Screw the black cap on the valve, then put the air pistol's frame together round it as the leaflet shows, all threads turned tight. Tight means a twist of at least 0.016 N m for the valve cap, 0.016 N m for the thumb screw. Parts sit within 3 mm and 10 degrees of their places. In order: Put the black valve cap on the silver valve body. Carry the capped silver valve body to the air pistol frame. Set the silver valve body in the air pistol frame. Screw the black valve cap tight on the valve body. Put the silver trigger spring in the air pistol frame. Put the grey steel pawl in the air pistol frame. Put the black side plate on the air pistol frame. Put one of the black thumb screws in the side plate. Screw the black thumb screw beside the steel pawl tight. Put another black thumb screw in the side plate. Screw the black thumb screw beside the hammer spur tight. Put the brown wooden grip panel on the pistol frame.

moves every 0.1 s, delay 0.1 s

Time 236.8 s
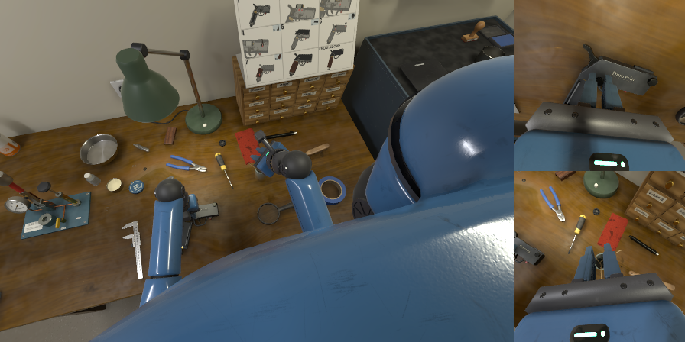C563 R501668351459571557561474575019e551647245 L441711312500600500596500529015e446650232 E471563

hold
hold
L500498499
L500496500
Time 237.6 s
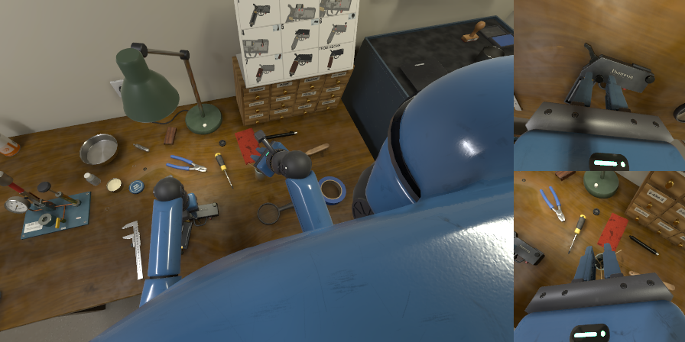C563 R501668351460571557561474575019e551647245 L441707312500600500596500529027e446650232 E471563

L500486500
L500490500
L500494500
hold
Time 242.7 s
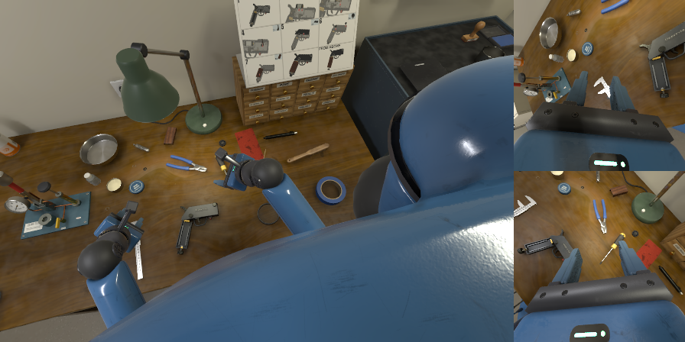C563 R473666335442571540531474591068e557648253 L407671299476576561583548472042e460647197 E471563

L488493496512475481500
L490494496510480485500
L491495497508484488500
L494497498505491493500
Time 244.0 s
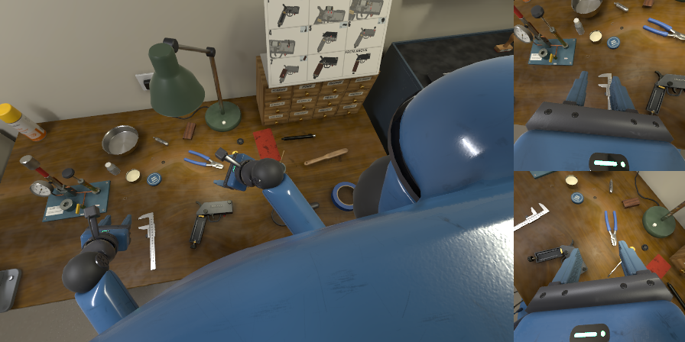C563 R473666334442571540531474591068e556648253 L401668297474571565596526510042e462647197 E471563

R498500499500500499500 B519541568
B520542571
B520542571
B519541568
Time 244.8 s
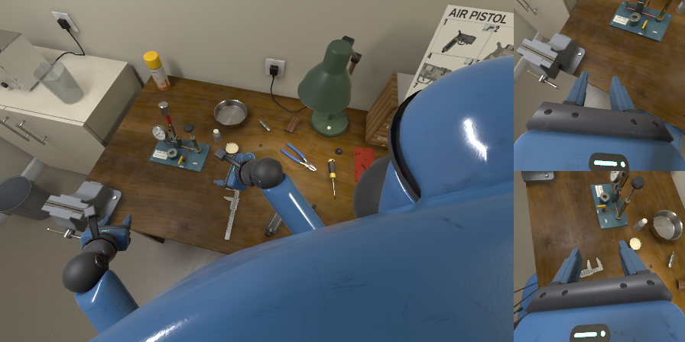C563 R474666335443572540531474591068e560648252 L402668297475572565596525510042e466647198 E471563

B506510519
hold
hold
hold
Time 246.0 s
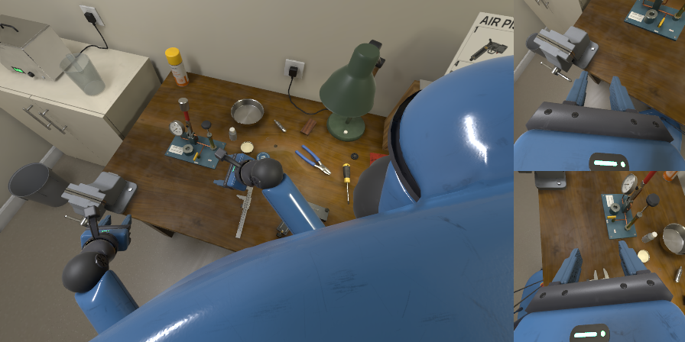C563 R473666335443571540531474591068e556648253 L401668297474571565596526510042e463647198 E471563

R513505513507493493500
R520508519511488489500
R525509523514484485500
R528509526516481482500
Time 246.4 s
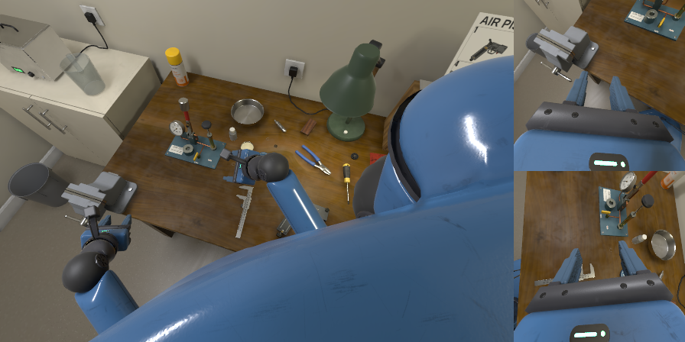C563 R482669342447574542510456589068e553649252 L402668297474571565596525510042e463647198 E471563

R528510527518478479500
R527510526518476477500
R526510524518475476500
R526509524517474476500
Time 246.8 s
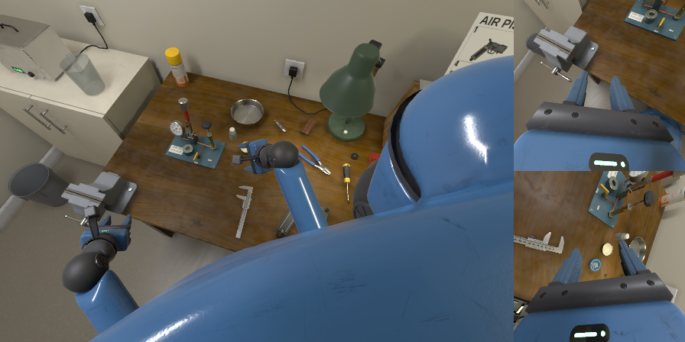C563 R493673352456578545468440574068e549649255 L401668297474571565596526510042e463647198 E471563

R525509523516473475500
R524508522515473474500
R523508521514472474500
R523508521513472474500
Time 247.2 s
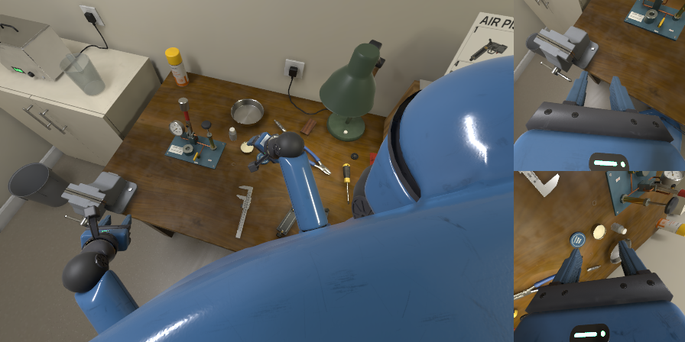C563 R505677364469582548418451531068e544651261 L401668297474571565596526510042e463647198 E471563

R522508521512472474500
R521508520510472473500
R521507520509471473500
R522508519508471473500
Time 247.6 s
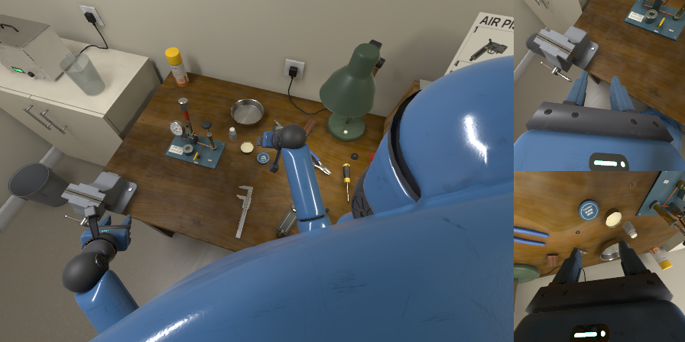C563 R513680372480584550402482491068e543651266 L401668297474571565596526510042e463647198 E471563

R522508520507471473500
R521507520505471473500
R521507520504471473500
R521507519503471473500
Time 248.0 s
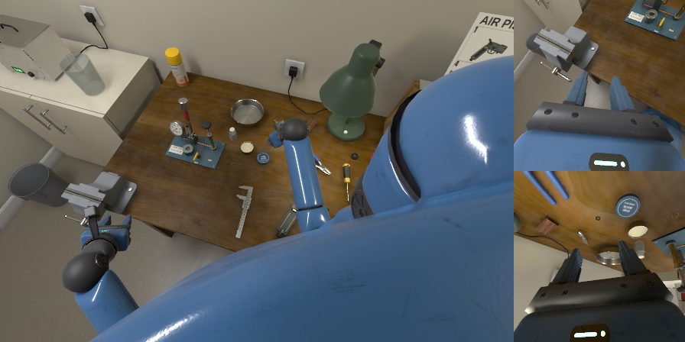C563 R524684382494585552422528444068e541651274 L401668297474571565596526510042e463647198 E471563

R522508519502471472500
R522508520501471472500
R522508521500471472500
R523507522498471472500
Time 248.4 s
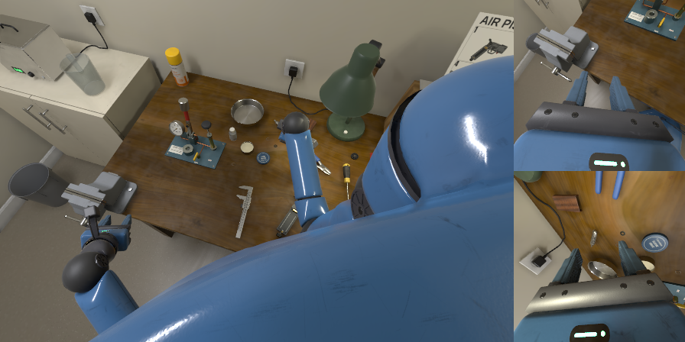C563 R534688391507585553471552420068e540650281 L401668297474571565596526510042e463647198 E471563

R524508522497471472500
R524509522496471473500
R525509523494472473500
R527509525493472472500
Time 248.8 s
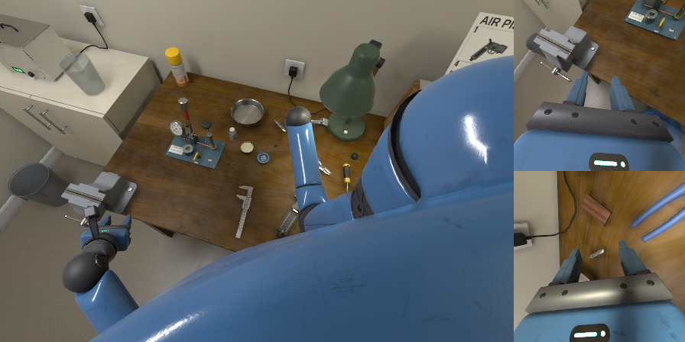C563 R545692401519583552529546416068e540649290 L401668297474571565596526510042e463647198 E471563

R528510526492472472500
R529512527491474474500
R529515527491476476500
R524520522493480480500
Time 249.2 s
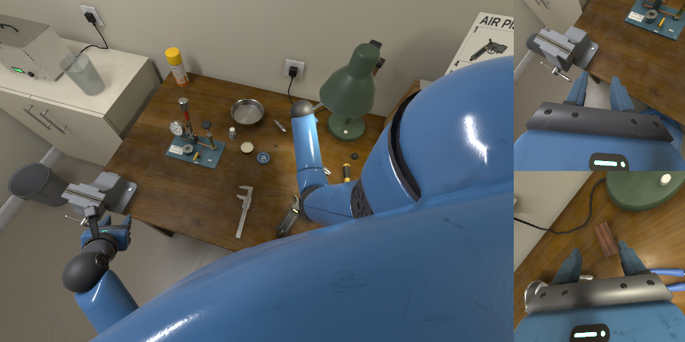C563 R558698413531580551573514433068e541645303 L401668297474571565596526510042e463647198 E471563

R517524515494485486500
R509523508497492492500
R503518502
R499510499500500500500
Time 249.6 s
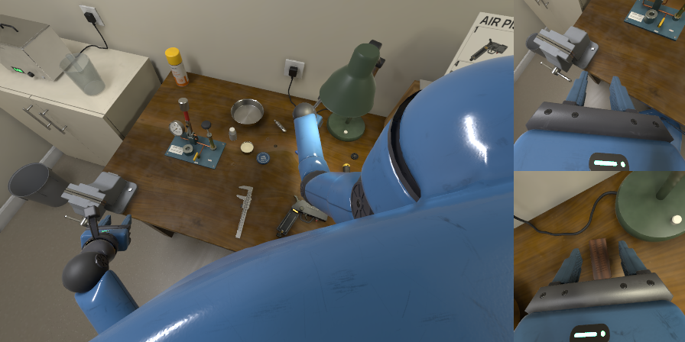C563 R563707417535579551583500444068e542642309 L401668297474571565596526510042e463647197 E471563

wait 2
R500500500
hold
R500500500500500500483
R500503500
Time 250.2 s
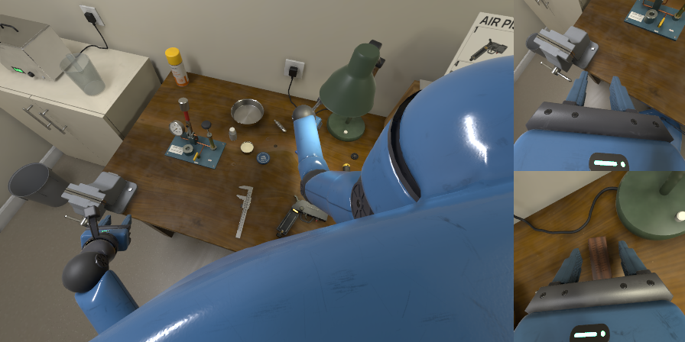C563 R563709417535579551583500444068e542642310 L401668297474571565596526510042e463647198 E471563

R499506501
R499507502
R499508502
R499508501
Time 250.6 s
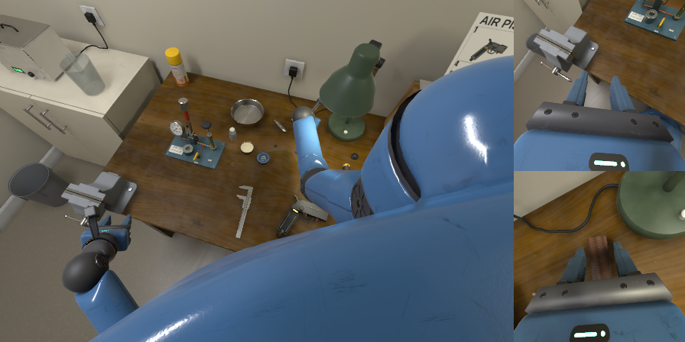C563 R563711418535579551583500444051e542641312 L401668297474571565596526510042e463647198 E471563

R499507500
R500505500
R500503500
hold
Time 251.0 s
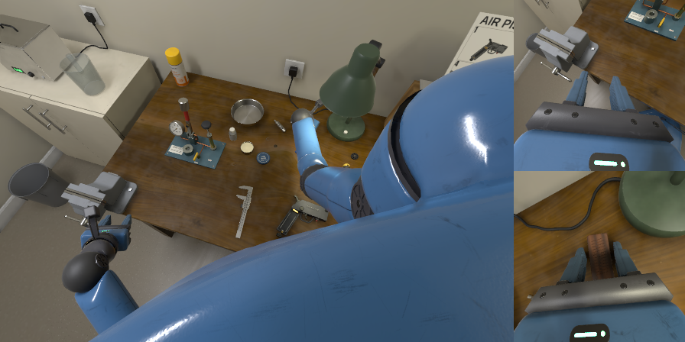C563 R562714418535579551583500444051e542640313 L401668297474571565596526510042e463647198 E471563

R500500500
R500500500500500500483
hold
hold
hold
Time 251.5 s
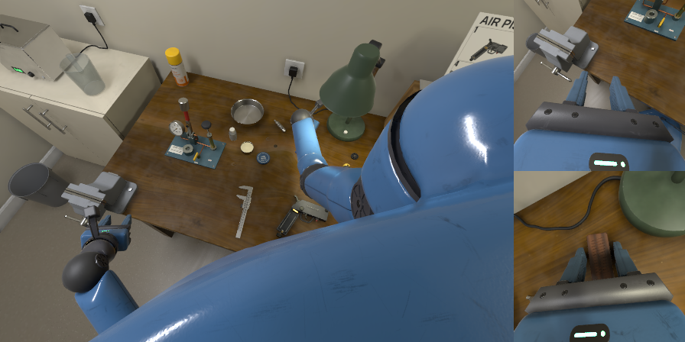C563 R562715418535579551583500444049e542640313 L401668297474571565596526510042e463647198 E471563

hold
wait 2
R500499500500501500494
hold
hold
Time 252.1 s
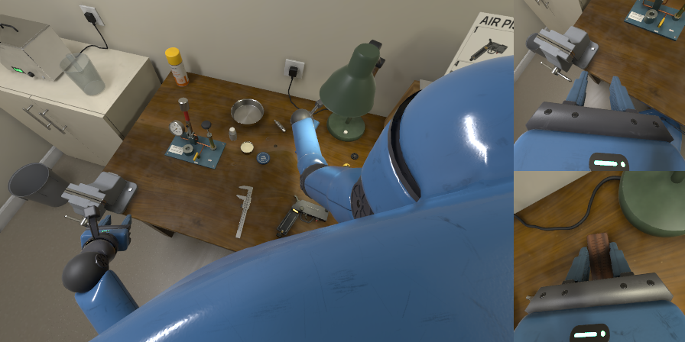C563 R562715418535579551582500443038e542640313 L401668297474571565596526510042e463647198 E471563

hold
hold
hold
R501500499
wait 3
R500489500
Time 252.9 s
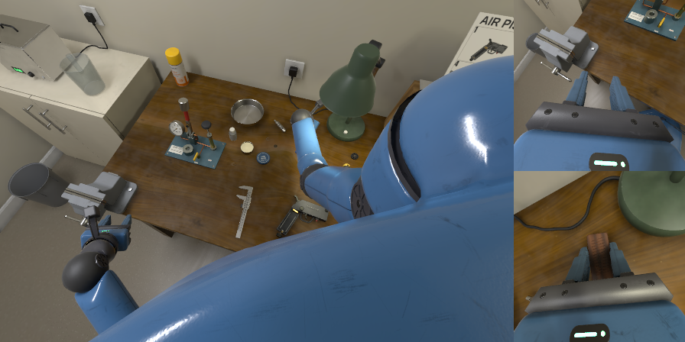C563 R563715418535579551582500443038e542640313 L401668297474571565596526510042e463647198 E471563

R499478498
R496472485
R491472471
R487480457
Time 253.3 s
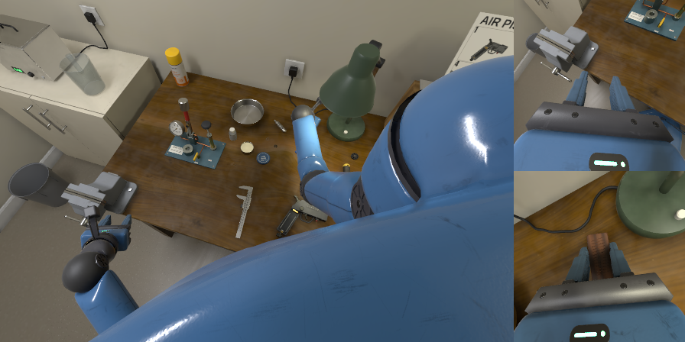C563 R562707415535579551582500443038e542643307 L401668297474572565596526510042e463647197 E471563

R485489448
R484494444
R483496444
R483497443
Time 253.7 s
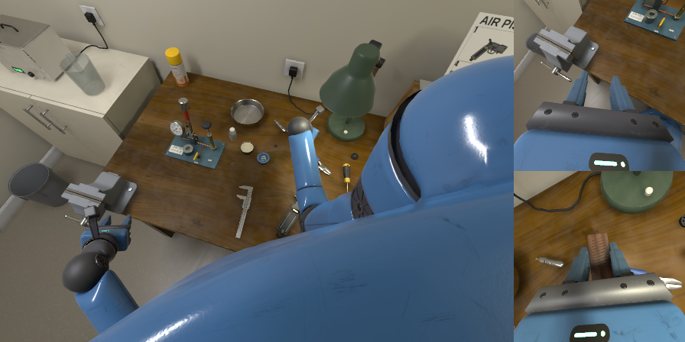C563 R554700391535579551582500443038e541651278 L401668297474571565596526510042e463647198 E471563

R484497443
R483497444
R483497444
R483498443
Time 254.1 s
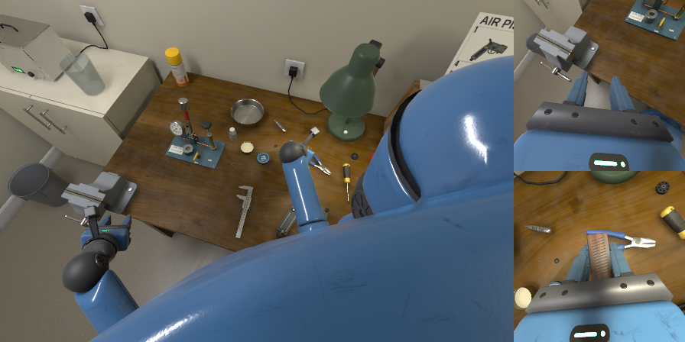C563 R546698366535579551582500443038e546650256 L401668297474571565596526510042e463647198 E471563

R484498443
R484497444500501500500
R484497445
R484498447
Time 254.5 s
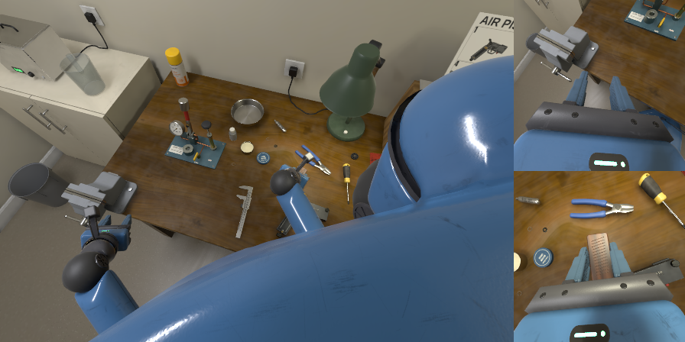C563 R539697341536578551582500443038e561644242 L401668297474571565596526510042e463647198 E471563

R485498450
R486498454
R487498456
R489499462
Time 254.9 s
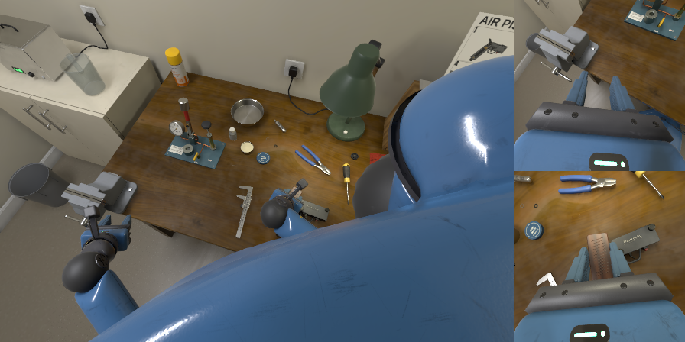C563 R532695320536578551582500443038e580640249 L401668297474571565596526510042e463647198 E471563

R491499470
R494500482
R498500493
hold
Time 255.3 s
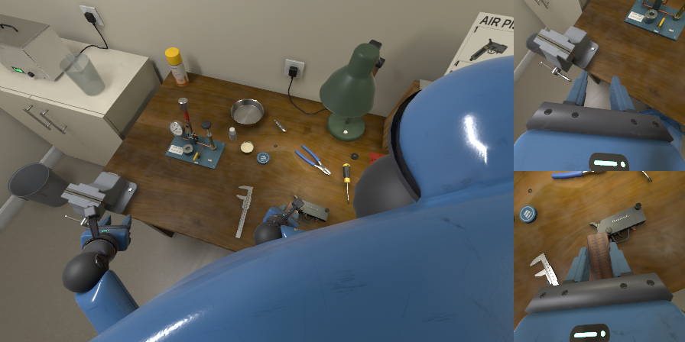C563 R529695309535579551582500443038e585640259 L401668297474571565596526510042e463647197 E471563

hold
hold
B501499496
B502498489
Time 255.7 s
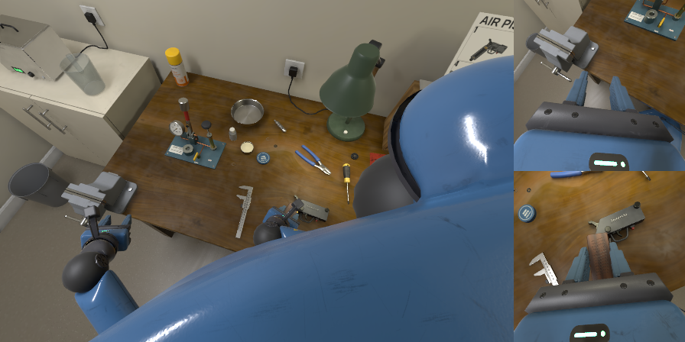C563 R529695309536579550582500442038e585640259 L401668297474571565596526510042e463647198 E471563

R500500500 B503497486
hold
hold
hold
